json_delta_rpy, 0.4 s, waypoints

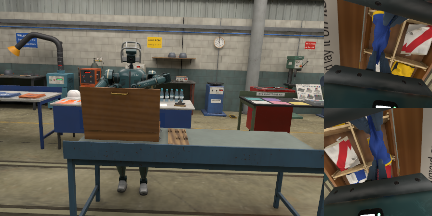R 463 -52 207, 24 11 -96, 97 -5 24, 4. L 474 36 213, 25 -15 -96, -96 6 -26, 11. Base. Camera 2490 272 663, -98 2 -20, 1 100 3

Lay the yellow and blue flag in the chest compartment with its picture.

{"right": {"position": {"x": 59.9, "y": 4.1, "z": -107.2}, "rotation": {"roll": 0.0, "pitch": -11.7, "yaw": -2.3}, "grip": 0.05}, "left": {"position": {"x": 62.6, "y": 2.8, "z": -109.1}, "rotation": {"roll": -1.5, "pitch": -11.5, "yaw": -2.1}, "grip": 0.07}, "base": {"forward": 0.0, "left": -0.1, "turn_left": 0.0}}
